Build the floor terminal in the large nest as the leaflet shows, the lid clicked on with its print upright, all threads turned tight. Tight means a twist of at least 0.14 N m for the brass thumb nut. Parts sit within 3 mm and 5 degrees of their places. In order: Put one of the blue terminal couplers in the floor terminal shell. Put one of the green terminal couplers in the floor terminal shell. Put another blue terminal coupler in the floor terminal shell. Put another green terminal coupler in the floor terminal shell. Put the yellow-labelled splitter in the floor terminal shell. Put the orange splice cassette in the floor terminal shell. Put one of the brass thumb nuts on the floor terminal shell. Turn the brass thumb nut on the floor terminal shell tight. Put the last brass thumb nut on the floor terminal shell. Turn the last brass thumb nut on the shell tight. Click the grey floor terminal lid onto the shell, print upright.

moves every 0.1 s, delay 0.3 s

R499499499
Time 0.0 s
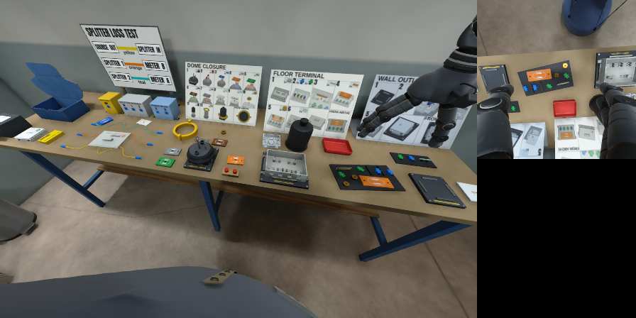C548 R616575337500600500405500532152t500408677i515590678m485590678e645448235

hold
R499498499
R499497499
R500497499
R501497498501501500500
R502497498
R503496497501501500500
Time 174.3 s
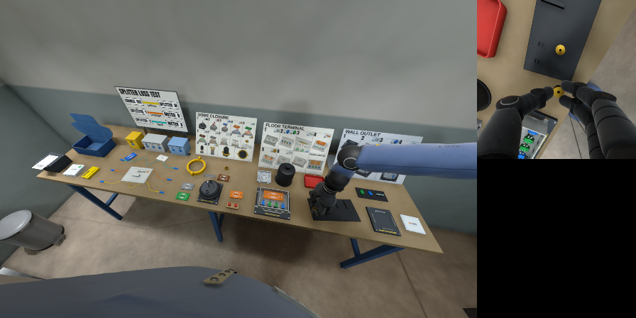C548 R597693338500600501522501402010t500483676i515517678m485516678e674552286

R480496510500482500500
R480496510500481500500e487495517
R480497510500481500500e485495518
R480498510500482500500e487497516
R480498509500482500500e486499516
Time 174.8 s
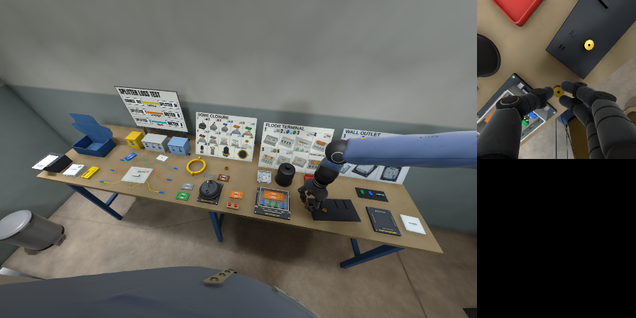C548 R587691344500600501554501416010t500483676i515517678m485516678e667550295

R480497510501481501500t500502500e485497516
R480500509500481501500e486499515
R480498510500481500500e486499515
R480500509500482500500e485502515
R479500510501482500500e483500516
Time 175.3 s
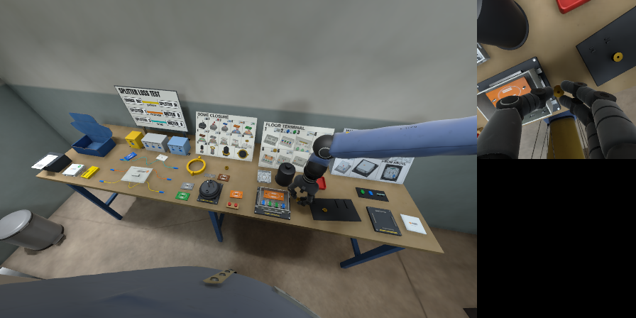C548 R577691349499600501580502440011t500483677i515517678m485516678e659547305

R480500510501481500500
R481501510500481500500
R481503509500482500500
R483507508500486500500
R487509506500490500500
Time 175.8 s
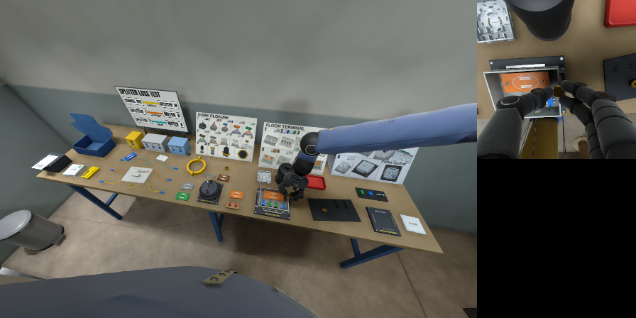C548 R567692355499600501596502471011t500483677i515517678m485516678e649546314

R492506503500494501500
hold
R500498499501500500500
hold
hold
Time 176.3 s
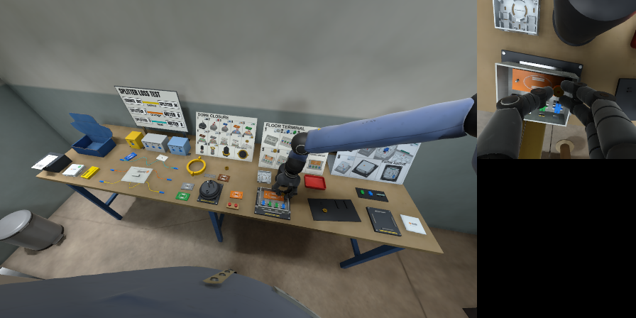C548 R560695358498600500600502491011t500483677i515517678m485516678e642548320

R498499500
hold
hold
hold
hold
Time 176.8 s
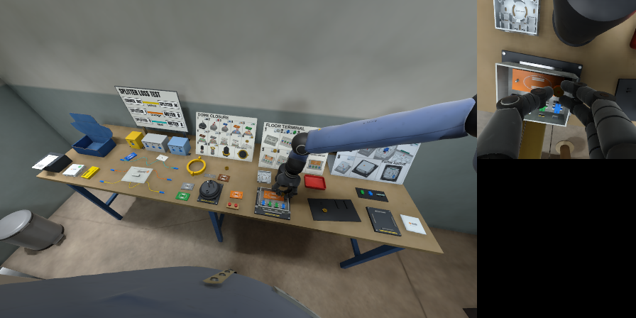C548 R560695358498600501600502491011t500483677i515517678m485516678e643548320

hold
hold
R498500499
R497502498499500499500
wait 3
R499500500
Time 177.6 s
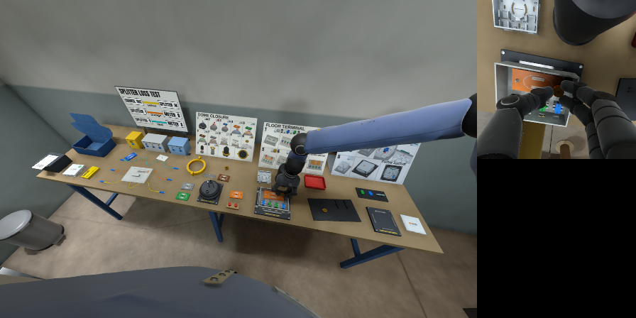C548 R560696358499600500600501491011t500483677i515517678m485516678e642548321

R499502500
R499502500
R499502499
R498502499
R498502499501499501500
R499501499
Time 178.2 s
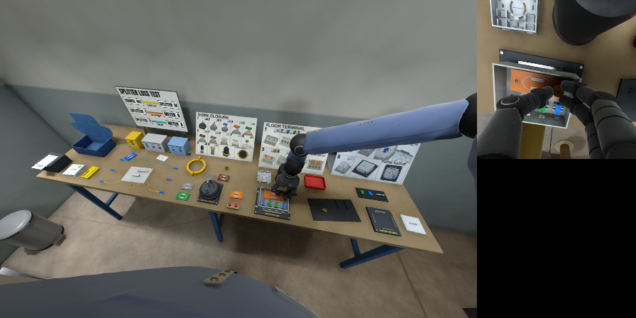C548 R560697358499600500600501491011t500483677i515517678m485516678e641549321

R500500499500500500500
hold
hold
R499499500500521500500
R499499500500542500500e507514495
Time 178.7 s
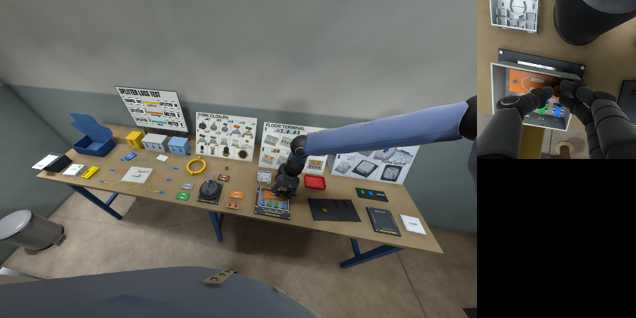C548 R560698358498600501600502492010t500483677i515516678m485516678e642550321

R500499500499551500500
R500499501499551500500t500504499m500498499
R499499500499551500500e508517493
R500499500500551499500
R500499500500550499500
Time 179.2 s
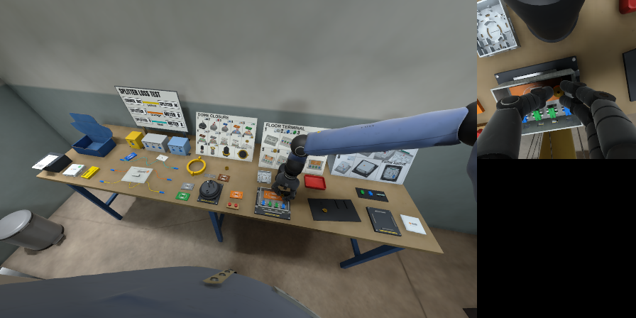C548 R560698359498600500584502445010t500483677i515515677m485516678e644555319

R500499499499549500500e507515493
R500499499499549500500
R501500499499548500500
R501501499499548500500
R500501498499549500500e503515495
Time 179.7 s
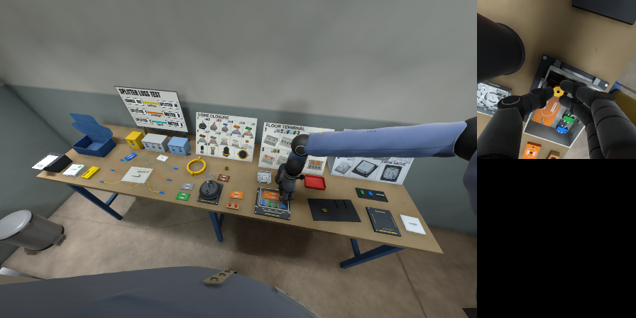C548 R561698359498600501505501400009t500484677i515515677m485515678e648563316

R500501497499549500500
R499500497499549500500
R499500497499548500500e503512495
R498500497499548500500
R498500497499548500500
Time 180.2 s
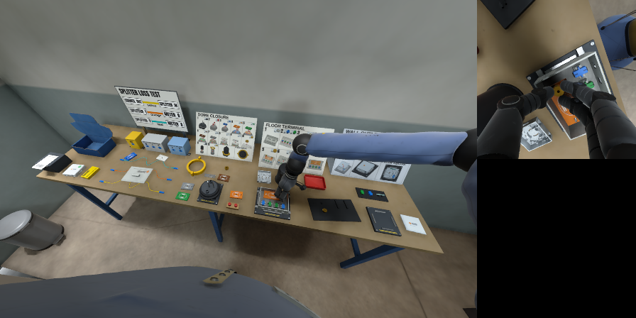C548 R562698359498600501425499434008t500484677i515516677m485515677e651570312

R498500497499549500500
R497500497499549500500e501513496
R497500497499549500500
R496500498499549500500
R496500498499548500500e501511496
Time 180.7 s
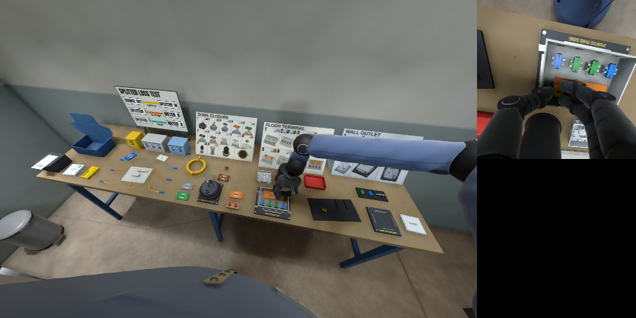C548 R562698358498600501402498519009t500484677i515516677m485515677e652577309

R496500498499548500500e500510497
R496500499499549500500e500513496
R496500499499549500500e500513496
R496500500499546500500e500510497
R496500500500530500500m500497500
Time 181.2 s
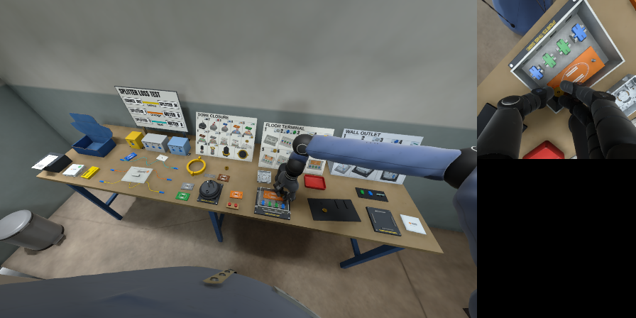C548 R561698357498600501454499589008t500484677i515515677m485514677e652583308

R497500499500512500500
hold
hold
R497498500t500502499m500498499e501497500
R498496499t500501500m500499500e501490502
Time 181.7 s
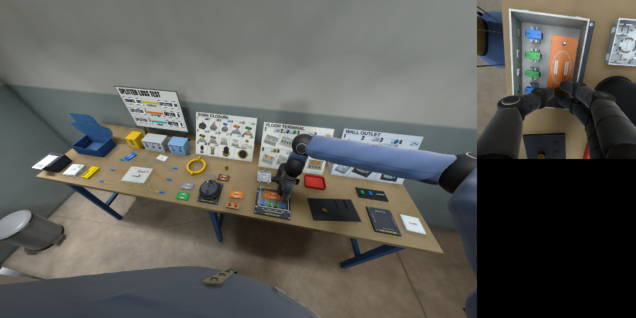C548 R561698357498600500516500599008t500484677i515515677m485515678e652587307

R498495499t500499500i500501500m500501500e501487503
R498494500t500498500i500503500m500502500e501486503
Rt500496500i500504500m500504500e500492502
Rt500495500m500504500
Ri500502501
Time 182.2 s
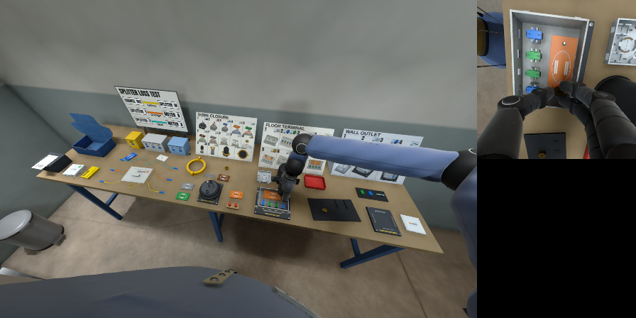C548 R561697357498600500516500599008t500485677i515515677m485515678e652583308

Rt500498500
R498498499t500505500i500498501m500496500
R499494499500500499500i500495500m500495500e499491503
R499491499500497498500t500506500i500495500m500495500e497480508
R499492500500483498500t500506500i500495500m500495500e497475509
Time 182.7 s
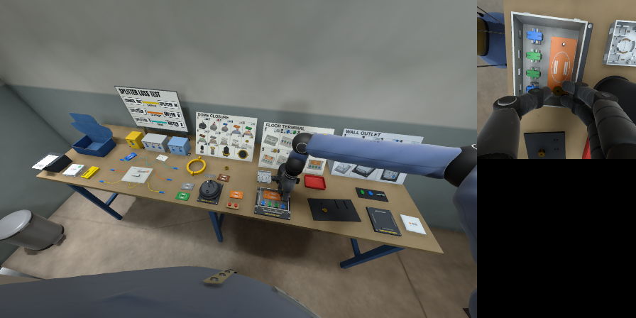C548 R561696357498600500516500599018t500479677i515519678m485519678e652581309

R499496500500468499500t500505500i500495500m500495500e498481506
R501498500499458500500t500505500i500495500m500495500e499487503
R501500499499454500500t500504500i500495500m500495500
R501499500500452500500t500505498i500496499m500497499e499490502
R500499500500451500500t500514493i500489495m500489495
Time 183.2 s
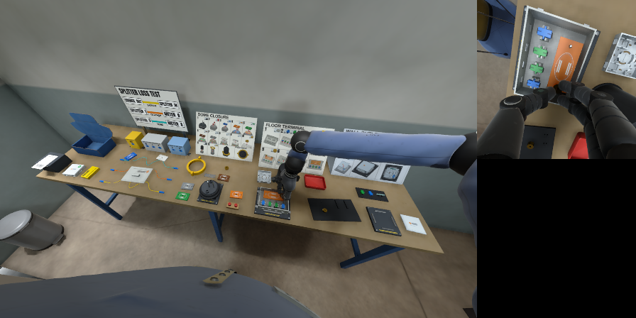C548 R561693358500600501491499600002t500488677i515512678m485512678e650572312

R499498500500451500500t500523487i500482491m500482491e498489503
R499498500499451500500t500524486i500481490m500480490
R499498501499451500500t500517491i500486494m500486494e497487504
R500499500500452500500t500511494i500491496m500491496
R499498501500455500500t500505497i500496498m500496498
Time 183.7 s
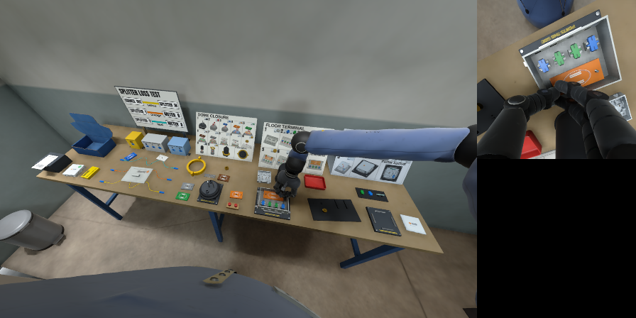C548 R562694358500600500417500556000t500496674i515505677m485505676e649566314

R499499500500456500500t500499500i500501500m500501500e500499500
R498499501500454500500t500497501i500502501m500502501
R498499500500452500500i500502501m500502501e497491503
R498498501500450500500
R498498500499450500500
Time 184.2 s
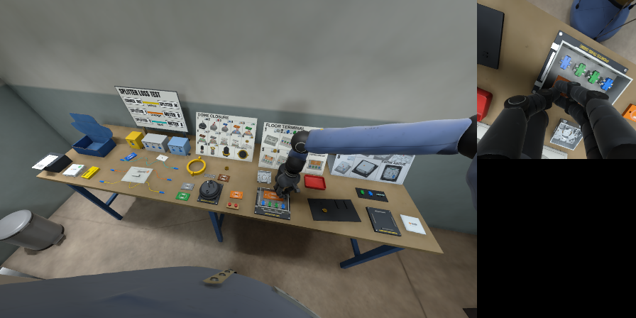C548 R562694358500600500404500472000t500495675i515506677m485506677e648561316

R498499499499451500500e493485506
R498499500500451500500
R498498500500451500500t500501500i500499500m500499500
R498498499500451500500e493487505
R498498499500451500500
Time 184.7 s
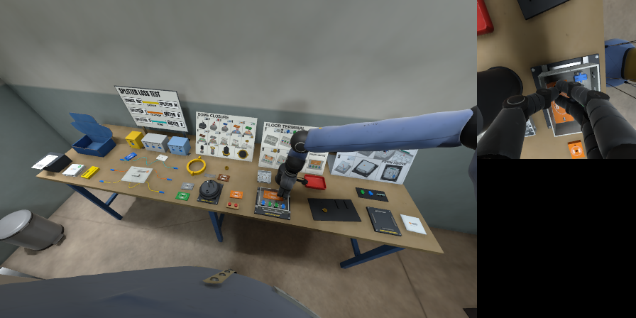C548 R561694359500600500463500407000t500493675i515508678m485508678e645554319

R498499499500451500500
R498499499499450500500t500501500e492486505
R498498498499451500500
R498498498500451500500e492484504
R499498498500451501500i500499499
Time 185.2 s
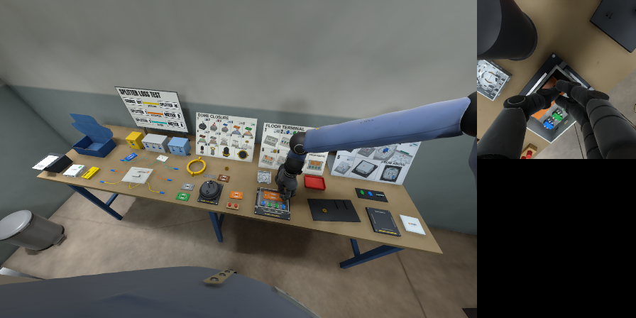C548 R561695359500600500552500414000t500493675i515507678m485507678e641547322

R499499498499451500500e490485505
R499499498499451500500
R498499499500451500500t500501500e490484505
R499498498500451500500
R499498498499451500500
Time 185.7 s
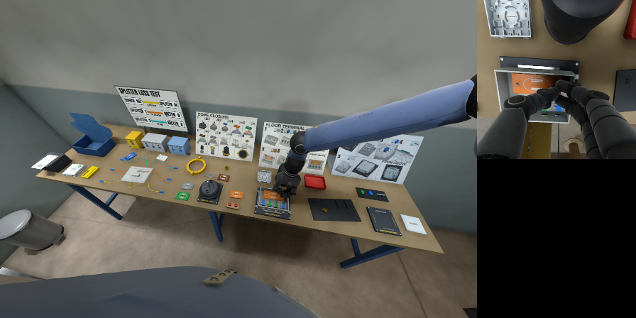C548 R560693358500600500599500489000t500494676i515507678m485507678e635537325

R500503498499461500500
R500510499500481500500e506516499
R498511500500506500500e522536492
R499506500500531500500m500498499
R499506500501546500500t500510496i500491497m500490496
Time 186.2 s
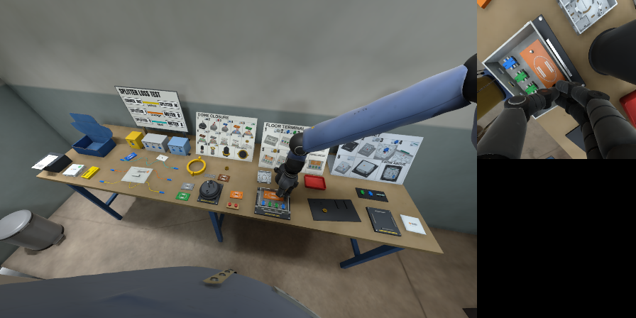C548 R561695357500600500573500568000t500494676i515508677m485507678e629530328

R498506501501551499500t500520489i500483492m500482491
R499506501500552499500t500526484i500478489m500478488
R499506502500551499500t500523486i500480491m500481490
R500505502501552499500t500523486i500480491m500480490e508520495
R500505501501552500500e508519495
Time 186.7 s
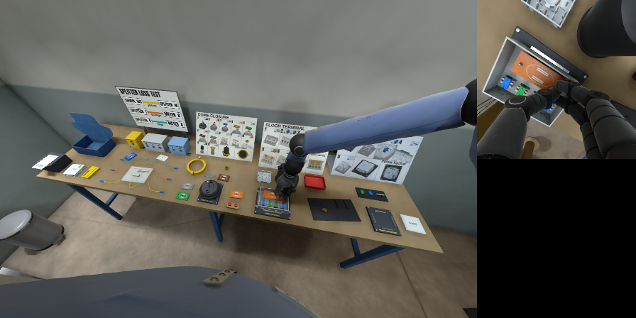C548 R560696358500600500597500522000t500496674i515506677m485505677e638543324

R501505501500551500500
R501505501500551499500
R501505500500551499500t500522487i500482491m500481490
R501505500500551499500i500483491m500482490e509519493
R502505500500551500500e506518494
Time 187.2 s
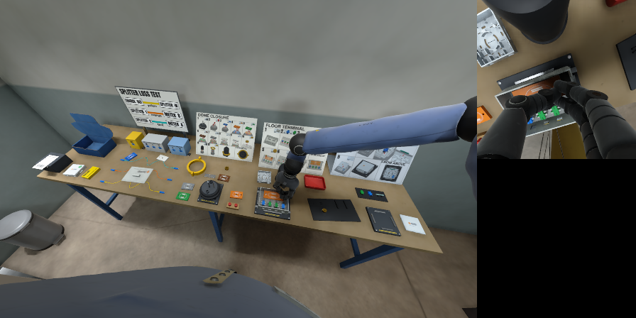C548 R560697359499600500576501435000t500498674i515504676m485505677e643553321

R502505499500552499500i500482491m500481490e508518493
R502504498500552499500t500523486e507519493
R501504498500551499500e507518493
R501505498500548499500e504512496
R501504497500546500500e502508497
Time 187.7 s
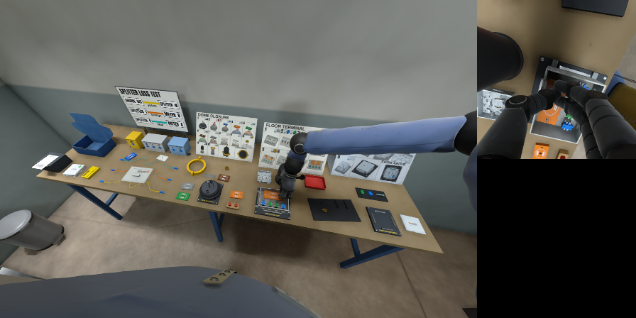C548 R561696359500600500493500400000t500498674i515504676m485505677e646560318

R501504497500547500500e503510496
R500504497500549500500
R500504496500550499500
R499504496500550500500
R499504497500550500500e504516494
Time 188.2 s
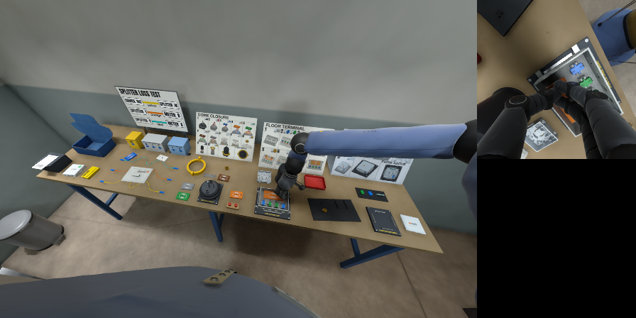C548 R562696359500600501419500442000t500498674i515504676m485505677e648565315

R499504496500549500500e503513495
R498504496500549500500
R497504497500549500500
R497504497500549500500
R497504497500549500500e501514496
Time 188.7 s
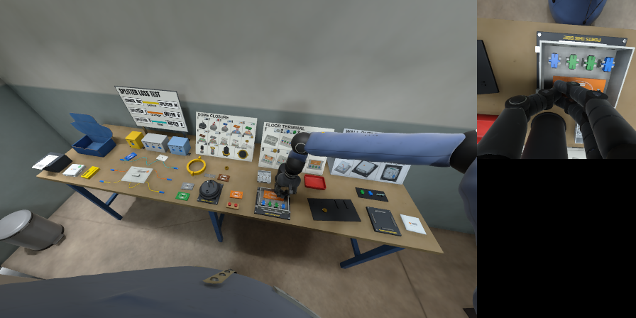C548 R562696359500600501404500528000t500498674i515504676m485505677e650572313

R496504497500549500500e501513496
R496504497500549500500e500515496
R496504498500549500500e501515495
R496504498500547500500e501515495
R496504499500531500500e501512496
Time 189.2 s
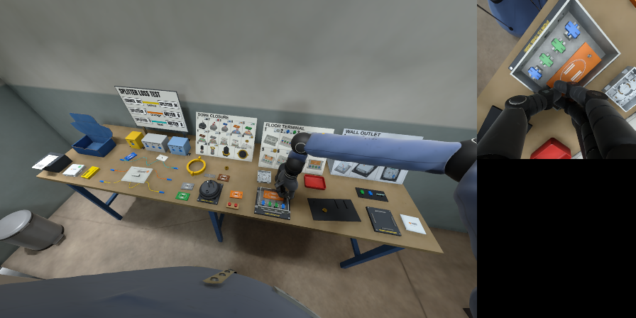C548 R561696358500600501462500592000t500498674i515504676m485505677e651578311

R497504499500513500500e500507498
hold
R497504499
R497503499
R497497499e501491502
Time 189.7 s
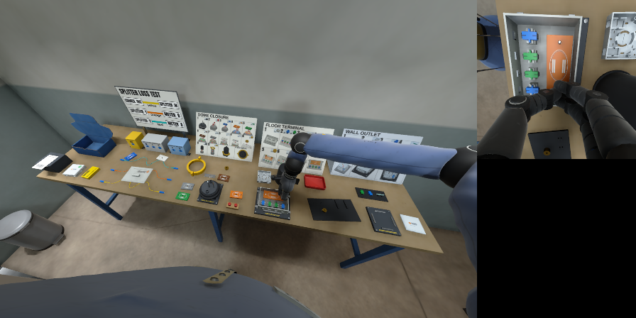C548 R561697358500600500524500597000t500498674i515504676m485505677e651583310

R497491499500498500500e500477506
R497489499500483500500t500521487i500483491m500482490e501476505
R499493499500464500500t500520488m500483491e502482502
R501498498500454500500t500521487i500482491m500482490e501489501
R502498500500453500500
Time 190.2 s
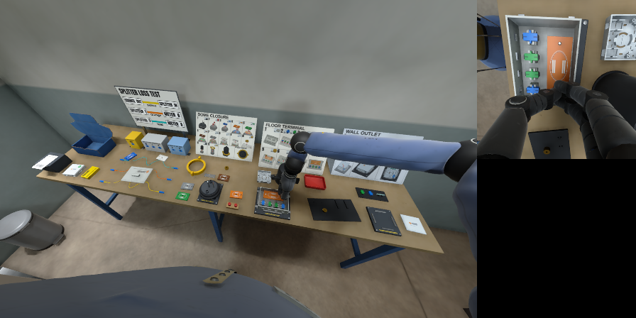C548 R561695357500600500520500598000t500498674i515504676m485505677e650578311

R501499500499452500500
R500499500499452500500t500522487e499487503
R499499500500452500500t500519489i500485492m500484492
R499498501500452500500t500512493i500490495m500489495
R499499500499452500500t500507496i500494497m500494497e498491503
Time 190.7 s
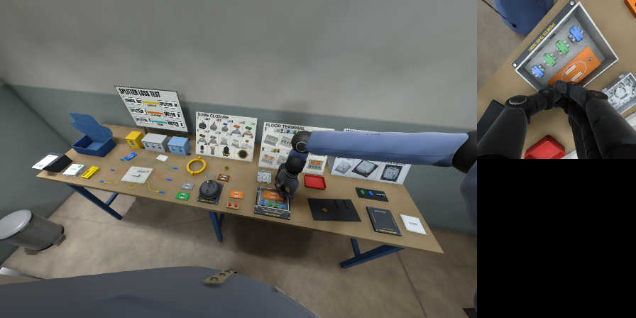C548 R561694357500600500440500580000t500498674i515504676m485505676e650571312

R499498501500452500500t500502498i500498499m500498499
R499499501500453500500t500497501i500503501m500502501e497487504
R499499500500453500500t500496501i500503501m500503501
R498498501500454500500i500503501e499497501
R498499500500455500500
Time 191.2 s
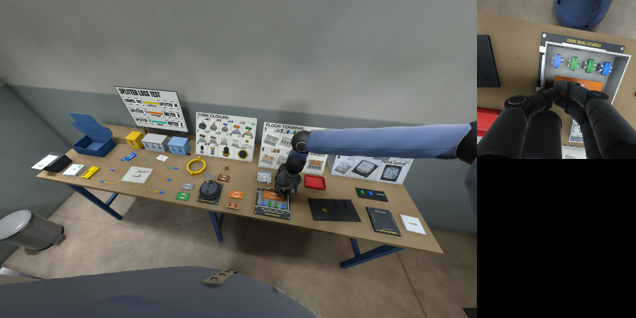C548 R562694358500600500400500503000t500496674i515505677m485506677e649564315

R499499500500454500500
R499499500500452500500t500509496i500493497m500493497e496487504
R498499500500450500500t500520489i500484492m500484492
R497498500500450500500t500525485i500480489m500479489
R497499499499450500500t500517490i500486493m500485493e493486506
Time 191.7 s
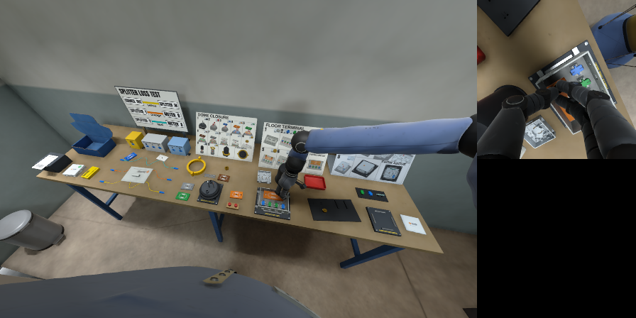C548 R561694359500600500433500426000t500493675i515508678m485508678e647560316

R498498500500450500500t500511494i500491496m500491496
R498499500500450500500t500505497i500495498m500495498
R498498499500450500500t500499500i500500501m500500499e493485505
R498499498500450500500t500496501i500503501m500503501
R498499499500450500500t500496501i500503501m500503501
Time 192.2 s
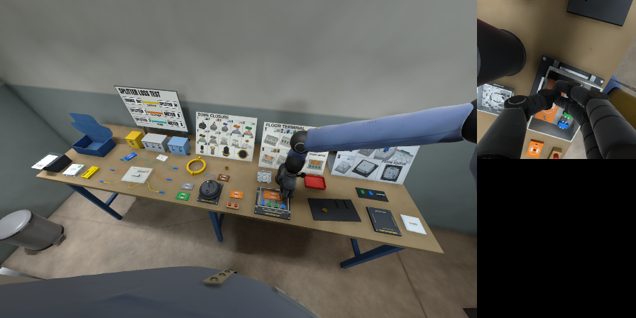C548 R561694359500600500520500402000t500497673i515506676m485505677e644551319

R499499498499450500500e492486505
R498498498500450500500
R499498498500450500500t500509496i500493497m500493497
R499499498499450500500t500520490i500484493m500484493e490485505
R499498498499450500500t500525486i500480490m500480490
